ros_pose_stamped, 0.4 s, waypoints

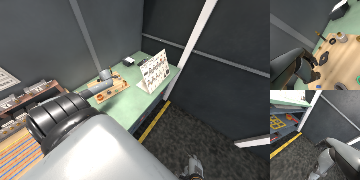R 293 -197 834, 1 1 -100, 100 0 1, 96, tips 17 -13 122, 29 106 123, 6 107 125, -18 107 121. L 379 656 906, -16 15 -98, -43 -90 -7, 21, tips 17 -28 123, 25 -65 124, 6 -66 124, -13 -40 67. Base. Head 40 52. Camera 108 49 1544, 48 40 -78, 64 -77 0
right_pose: {position: {x: 0.2933, y: -0.1971, z: 0.8342}, orientation: {x: 0.707, y: 0.707, z: 0.005, w: 0.000}}
right_gripper: {position: 0.0960}
right_thumb: {thumb_x: 0.0168, thumb_y: -0.0128, thumb_z: 0.1219}
right_index: {index_x: 0.0291, index_y: 0.1060, index_z: 0.1235}
right_middle: {middle_x: 0.0056, middle_y: 0.1070, middle_z: 0.1246}
right_ring: {ring_x: -0.0180, ring_y: 0.1068, ring_z: 0.1211}
left_pose: {position: {x: 0.3792, y: 0.6558, z: 0.9063}, orientation: {x: -0.970, y: 0.217, z: 0.094, w: 0.056}}
left_gripper: {position: 0.0210}
left_thumb: {thumb_x: 0.0168, thumb_y: -0.0280, thumb_z: 0.1233}
left_index: {index_x: 0.0252, index_y: -0.0654, index_z: 0.1242}
left_middle: {middle_x: 0.0056, middle_y: -0.0657, middle_z: 0.1243}
left_ring: {ring_x: -0.0131, ring_y: -0.0402, ring_z: 0.0668}
base: {forward: 0.0000, left: 0.0000, turn_left: 0.000}
head: {pan: 0.698, tilt: 0.900}

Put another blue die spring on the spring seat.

right_pose: {position: {x: 0.2935, y: -0.1970, z: 0.8341}, orientation: {x: 0.707, y: 0.707, z: 0.005, w: 0.000}}
right_thumb: {thumb_x: 0.0168, thumb_y: -0.0127, thumb_z: 0.1219}
right_index: {index_x: 0.0291, index_y: 0.1059, index_z: 0.1235}
left_pose: {position: {x: 0.3072, y: 0.6731, z: 0.8824}, orientation: {x: -0.993, y: -0.034, z: 0.100, w: 0.051}}
left_gripper: {position: 0.0207}
left_thumb: {thumb_x: 0.0168, thumb_y: -0.0279, thumb_z: 0.1234}
left_index: {index_x: 0.0251, index_y: -0.0650, index_z: 0.1242}
left_middle: {middle_x: 0.0056, middle_y: -0.0650, middle_z: 0.1242}
left_ring: {ring_x: -0.0132, ring_y: -0.0400, ring_z: 0.0670}
base: {forward: -0.0001, left: 0.0000, turn_left: 0.000}
